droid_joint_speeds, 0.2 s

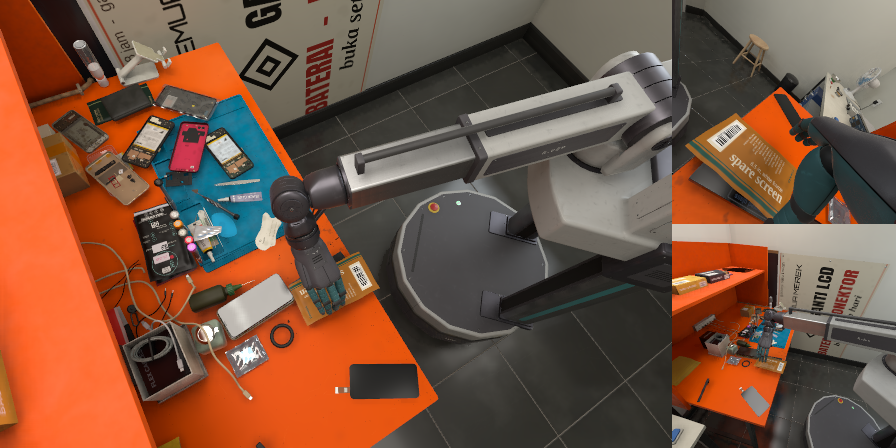R joints -31 82 207 36 -93 -108, 544 414 844, 1 1 -100, -73 68 0, 93, tips 15 -23 116, 21 116 111, 4 117 116, -13 118 112, -28 113 89. Torso joints 638. Camera 527 648 1670, 2 -41 -91, -96 -25 9

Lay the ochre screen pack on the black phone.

[-0.01, -0.02, -0.009, -0.01, 0.01, -0.02, 0.00, 0.000, 0.000, 0.000, 0.000, 0.000, 0.000, 0.000, 0.000, 0.000, 0.000, 0.000, 0.000, 0.000, 0.000, 0.000, 0.000]
